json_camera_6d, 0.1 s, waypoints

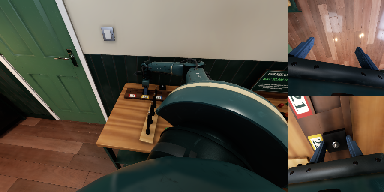R 17 -40 777, -1 76 65, 13 -64 76, 54. L -473 393 -32, -1 77 64, -50 55 -66, 110. Base. Head -53 40. Camera 501, 0 -77 -64
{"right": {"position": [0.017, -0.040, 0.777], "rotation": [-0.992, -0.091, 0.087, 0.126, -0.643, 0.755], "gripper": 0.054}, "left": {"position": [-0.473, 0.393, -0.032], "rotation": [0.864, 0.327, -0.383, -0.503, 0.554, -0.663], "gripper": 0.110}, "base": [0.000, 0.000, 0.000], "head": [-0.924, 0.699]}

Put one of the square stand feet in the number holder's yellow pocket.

{"right": {"position": [0.017, -0.039, 0.778], "rotation": [-0.992, -0.088, 0.086, 0.123, -0.637, 0.761], "gripper": 0.040}, "left": {"position": [-0.474, 0.393, -0.031], "rotation": [0.864, 0.325, -0.385, -0.504, 0.555, -0.662], "gripper": 0.110}, "base": [0.001, 0.000, 0.000], "head": [-0.917, 0.700]}
